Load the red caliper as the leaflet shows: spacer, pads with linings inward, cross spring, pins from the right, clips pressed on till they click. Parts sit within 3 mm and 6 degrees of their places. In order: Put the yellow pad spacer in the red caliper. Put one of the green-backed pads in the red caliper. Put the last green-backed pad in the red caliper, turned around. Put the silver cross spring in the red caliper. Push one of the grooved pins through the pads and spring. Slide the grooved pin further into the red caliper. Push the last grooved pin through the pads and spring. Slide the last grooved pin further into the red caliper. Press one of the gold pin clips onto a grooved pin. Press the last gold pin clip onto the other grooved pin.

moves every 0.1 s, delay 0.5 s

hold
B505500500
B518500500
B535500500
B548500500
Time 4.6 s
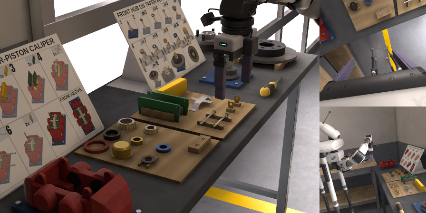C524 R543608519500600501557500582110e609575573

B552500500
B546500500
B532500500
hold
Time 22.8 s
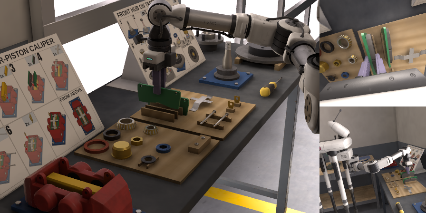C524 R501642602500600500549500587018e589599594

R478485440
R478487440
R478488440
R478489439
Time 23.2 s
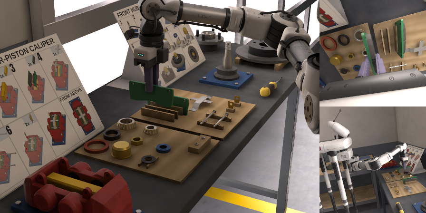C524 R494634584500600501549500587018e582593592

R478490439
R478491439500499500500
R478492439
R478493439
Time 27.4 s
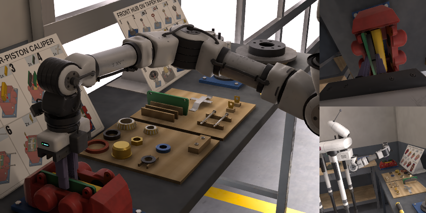C524 R456645480500600501548499588018e517591545

hold
hold
hold
hold
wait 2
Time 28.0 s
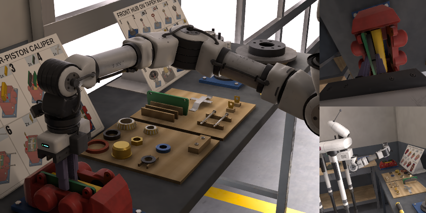C524 R455645480500600501548499588026e516591545

hold
R500485500
R501472502
R507471515
R513482531
R519490549
R523493559
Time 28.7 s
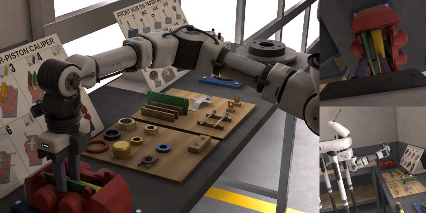C524 R455644480500600501548499588033e517590545

R525495565
R525497565
R525500565500500499500
R525501565
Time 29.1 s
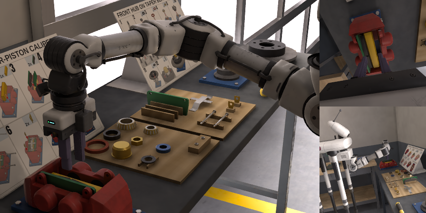C524 R460635490500600501548499588033e523586553

R526502566
R526502565
R525503565e547504525
R525503565
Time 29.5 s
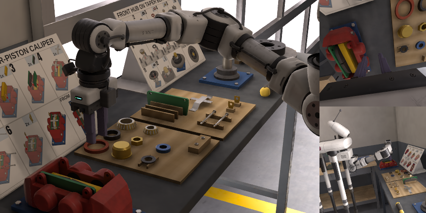C524 R470633516500600501548500588033e539586571

R525504565
R525505565
R525506565500500500500
R525506565
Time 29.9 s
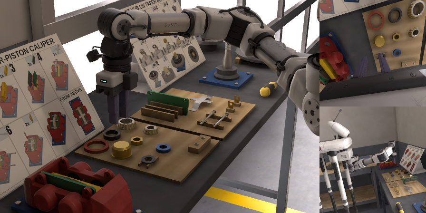C524 R480634542500600500548500588033e558589584

R525507564
R524508564
R524510564
R524512562
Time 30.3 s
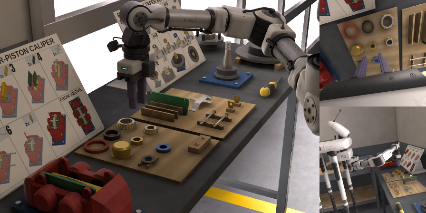C524 R491636572500600500548500588033e575592591

R522513555
R518512546
R513511533
R508509522
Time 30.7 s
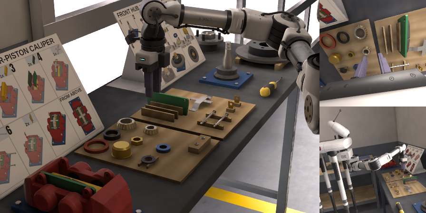C524 R501640597500600499548500588033e588596593

R504507512
R502504506
R501502503
hold
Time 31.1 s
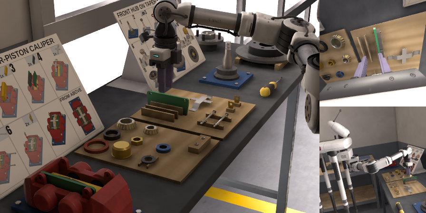C524 R507644613501600499548500588033e593599594

R500500500
hold
hold
R500509500500501501500
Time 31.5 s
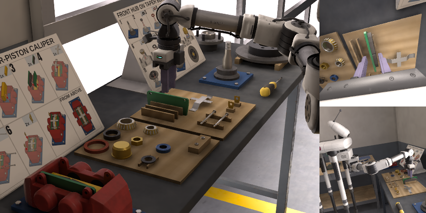C524 R508646616501600500548500588033e594600594

R499519499
R500522499
R500515500
R500508500
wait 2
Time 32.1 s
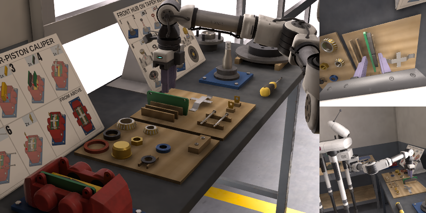C524 R508648616500600500549500587033e595602594

R500499500500500500468
hold
hold
hold
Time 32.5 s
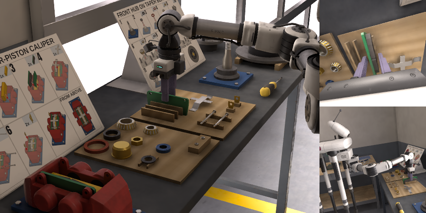C524 R508654616500600500549500587033e595604595

hold
hold
hold
hold
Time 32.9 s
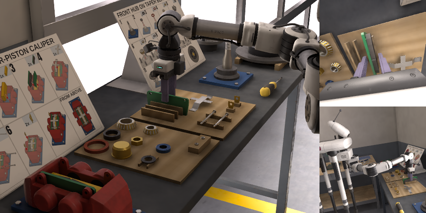C524 R508654616500600500549500587033e595604595

R500499500
R500491500
R500482500
R500476500
R500476500
R500481500
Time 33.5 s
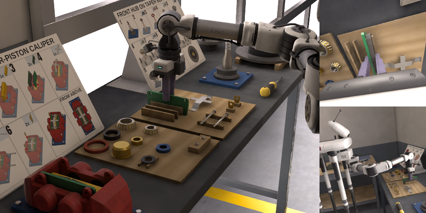C524 R508654616500600500548500588018e595604595

R499487500
R500493500
hold
hold
